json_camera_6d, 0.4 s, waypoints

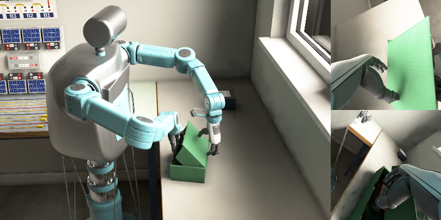R 49 160 1744, 11 88 46, 29 -47 83, 49, tips 15 15 124, 21 79 125, 4 79 126. L 173 150 1766, -31 46 83, -45 -84 30, 75, tips 14 -1 124, 21 -91 125, 4 -93 125. Base. Camera 1898, -2 -88 -48
{"right": {"position": [0.049, 0.160, 1.744], "rotation": [-0.952, -0.046, 0.304, 0.289, -0.474, 0.832], "gripper": 0.049, "thumb": [0.015, 0.015, 0.124], "index": [0.021, 0.079, 0.125], "middle": [0.004, 0.079, 0.126]}, "left": {"position": [0.173, 0.150, 1.766], "rotation": [-0.838, 0.276, -0.471, -0.447, -0.842, 0.301], "gripper": 0.075, "thumb": [0.014, -0.001, 0.124], "index": [0.021, -0.091, 0.125], "middle": [0.004, -0.093, 0.125]}, "base": [0.000, 0.000, 0.000]}

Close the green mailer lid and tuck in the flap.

{"right": {"position": [0.047, 0.164, 1.747], "rotation": [-0.951, -0.046, 0.304, 0.289, -0.474, 0.832], "gripper": 0.050, "thumb": [0.015, 0.015, 0.124], "index": [0.021, 0.079, 0.125], "middle": [0.004, 0.080, 0.126]}, "left": {"position": [0.172, 0.150, 1.768], "rotation": [-0.839, 0.277, -0.469, -0.453, -0.833, 0.318], "gripper": 0.078, "thumb": [0.016, -0.001, 0.124], "index": [0.021, -0.093, 0.125], "middle": [0.004, -0.093, 0.125]}, "base": [0.000, 0.000, 0.000]}
